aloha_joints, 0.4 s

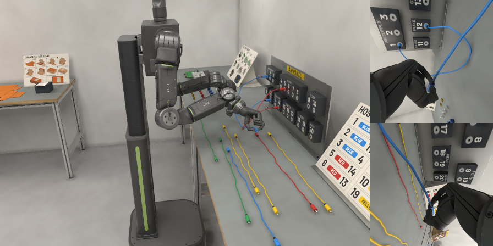R joints -11 19 -10 119 -36 -74 5, 426 -346 120, 4 -73 -68, 100 -2 7, 4, tips 14 26 91, 15 47 92, 6 38 52, -8 36 47, -18 35 43. L joints -7 0 -22 114 -56 -78 3, 431 213 121, 4 73 -68, -100 0 -6, 3, tips 12 -26 90, 15 -47 92, 6 -38 53, -8 -36 47, -18 -35 43. Torso joints 881. Base. Camera 23 -1561 687, 7 92 -38, 99 -10 -5
[-0.128, -0.005, -0.385, 1.998, -0.970, -1.355, 0.051, 0.04, 0.012, -0.026, 0.090, 0.015, -0.047, 0.092, 0.006, -0.038, 0.053, -0.008, -0.036, 0.047, -0.018, -0.035, 0.043, -0.187, 0.333, -0.180, 2.083, -0.626, -1.293, 0.092, 0.05, 0.014, 0.026, 0.091, 0.015, 0.047, 0.092, 0.006, 0.038, 0.052, -0.008, 0.036, 0.047, -0.018, 0.035, 0.043, 0.881, 0.000, 0.000, 0.000]

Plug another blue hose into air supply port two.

[-0.141, 0.037, -0.387, 2.035, -0.895, -1.310, 0.000, 0.00, 0.013, -0.031, 0.089, 0.017, -0.042, 0.089, 0.006, -0.037, 0.053, -0.008, -0.036, 0.047, -0.018, -0.035, 0.043, -0.194, 0.292, -0.191, 2.127, -0.606, -1.262, -0.004, 0.00, 0.015, 0.032, 0.088, 0.016, 0.042, 0.089, 0.006, 0.038, 0.053, -0.008, 0.036, 0.047, -0.018, 0.034, 0.043, 0.880, 0.000, 0.000, 0.000]
